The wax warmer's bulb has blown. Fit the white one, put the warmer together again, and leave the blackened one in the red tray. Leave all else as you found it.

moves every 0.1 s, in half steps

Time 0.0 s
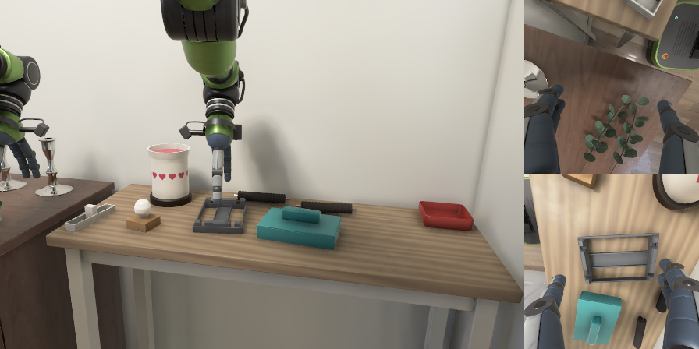C517 R480570464500600500498500600126t500425646i512574647m488574647e481484400 L369570462500600500502500400126t500575645i512426647m488426647e371484397

R500498496t500501500i500499500m500499500 L500498496t500499500i500501500m500501500
R502494504502510496500t500509500i500491500m500491500 L510496507508492494500t500491500i500509500m500509500
R505490518507526488500t500512500i500488500m500488500 L528496524519480483500t500492502i500502501m500502501
R510484531511548477500t500511500i500489500m500489500 L553490543532462466500t500488504i500509503m500509503
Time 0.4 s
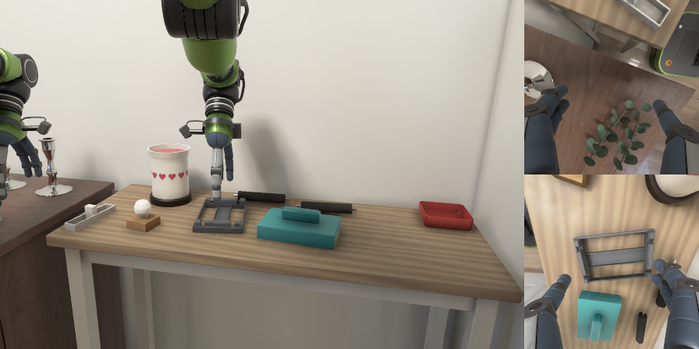C517 R481570466504600502506498600112t500435646i512564647m488564647e481483401 L372570465505600506509506401120t500568647i512430647m488430647e370485396

R512478537514570467500t500510499i500490499m500490499 L579482553543448449500t500497499i500504499m500504499
R514472531514586463500t500511500i500489500m500489500 L603470544546440437500t500500498i500504499m500504499
R515470519514594461500t500511500i500489500m500489500 L623462519544442431500
R516470499512598461500t500512500i500488500m500488500 L635462482536454434500t500499499i500502499m500502499
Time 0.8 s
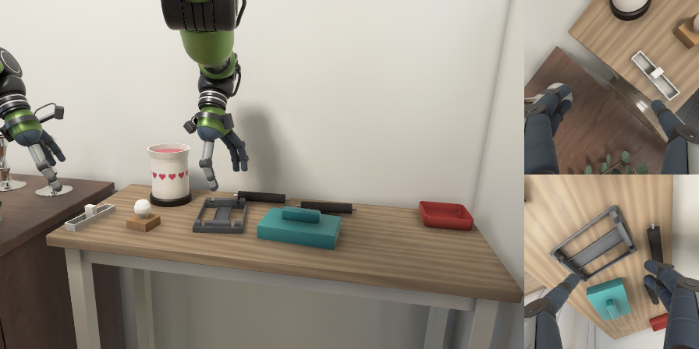C517 R483565472527596502552484584088t500447646i512552647m488552647e480480403 L390565472531588537546520413114t500566646i512435647m488435647e369495384

R517470479510600461500t500511500i500489500m500489500 L641472449529466442500t500490502i500507501m500507501
R519468453510600463500t500511500i500489500m500489500 L642484427521476453500t500497500i500503500m500503500
R522466433512602467500t500511500i500488500m500488500 L639494418518482461500t500492501i500505501m500505501
R527464414516602471500t500512500i500488500m500488500 L639500416516484467500t500503499i500498499m500498499
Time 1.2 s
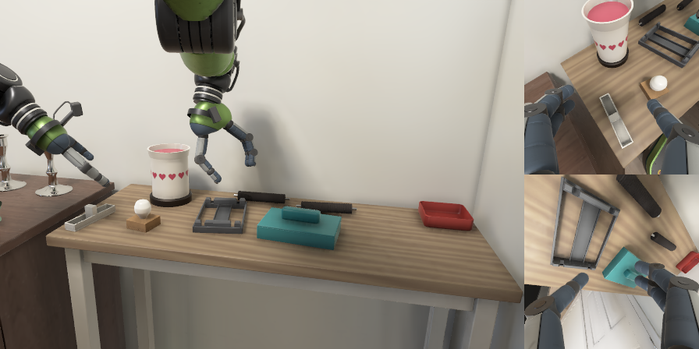C517 R487560464543589486585465540061t500460646i512538647m488538647e480488396 L415562461546571553563516424102t500559646i512440647m488440647e373506362

R532460402523602475500t500503500i500498500m500498500 L637502416516482471500
R534458398527602478500t500512498i500491499m500491499 L637500418516474471500
R532456402529602484500t500502499i500498499m500498499 L636494422514466467500i500499500m500499500
R527454418532600494500t500511498i500491499m500491499 L620488433512460467500
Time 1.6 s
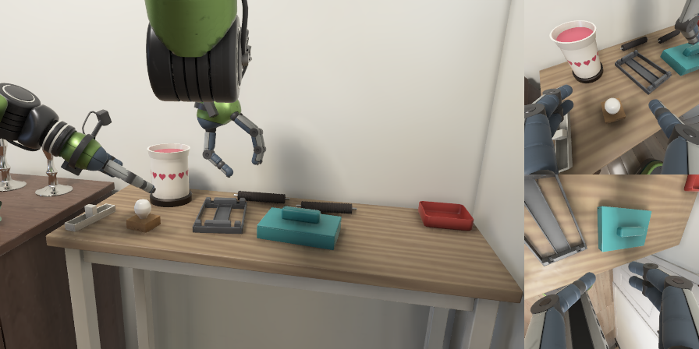C517 R493553447541587473586453479046t500469645i512531646m488531646e483502375 L439562448547558566577510437108t500563646i512438647m488438647e375510343

R522456437534596500500t500500501i500500501m500500501 L595486446508458467500
R516462459530582504500t500499501i500500501m500500501 L560488464505466476500
R511472477524566507500
R506480492516542505500 L508496494
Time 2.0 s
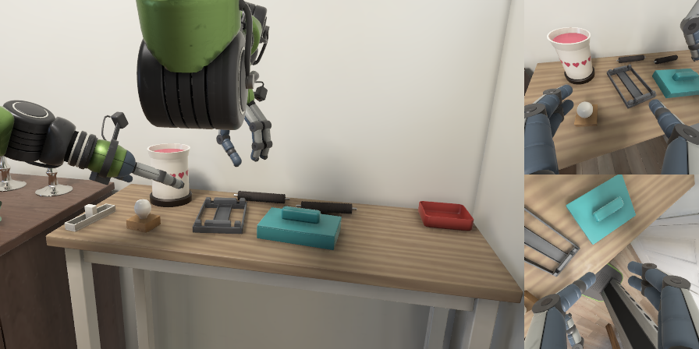C517 R495547440525593473566464435045t500469646i512531647m488531647e485507361 L449560443541551576588501452108t500563646i512438647m488438647e373511334

R502490496508522504500
hold
hold
hold
hold
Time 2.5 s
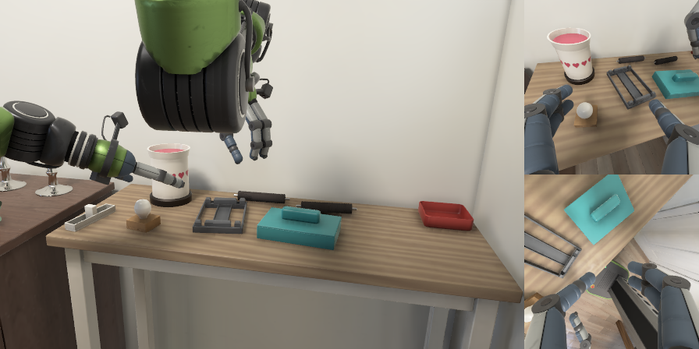C517 R495546440522594474563466430046t500468646i512531647m488531647e485508359 L449560443542550576588500452108t500563646i512438647m488438647e373511334

hold
R498498498 L500498496
R498498496
hold
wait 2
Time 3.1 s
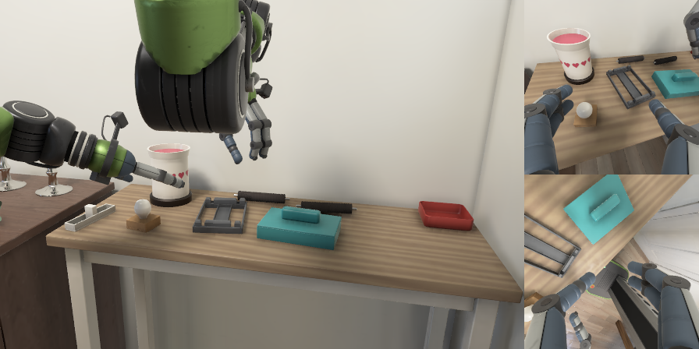C517 R495546440523594474563466430046t500468646i512531647m488531647e485508359 L449560443542550576588500452108t500563646i512438647m488438647e373511334

hold
B504498503
B514494512
B528489523
